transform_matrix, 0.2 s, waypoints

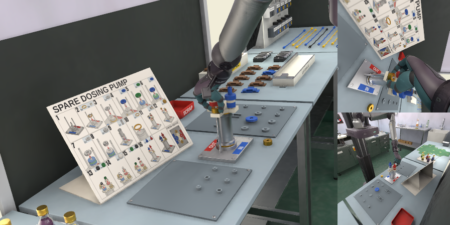R 489 54 962, -8 -49 -87, 99 -15 -1, 12, tips 17 27 124, 15 64 125, 7 44 67, -9 40 60, -21 39 54. Base. Camera -12 1119 1369, 50 -80 -32, -86 -49 -13
matrix: 0.127 0.989 -0.079 0.489 0.858 -0.150 -0.492 0.054 -0.498 -0.005 -0.867 0.962; gripper: 0.012; thumb: 0.017 0.027 0.124; index: 0.015 0.064 0.125; middle: 0.007 0.044 0.067; ring: -0.009 0.040 0.060; little: -0.021 0.039 0.054
base: 0.000 0.000 0.000

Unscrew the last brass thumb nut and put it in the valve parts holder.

matrix: -0.322 0.928 0.188 0.486 0.802 0.373 -0.467 0.053 -0.503 0.000 -0.864 0.963; gripper: 0.000; thumb: 0.015 0.040 0.121; index: 0.017 0.050 0.121; middle: 0.007 0.044 0.064; ring: -0.009 0.040 0.057; little: -0.021 0.040 0.052
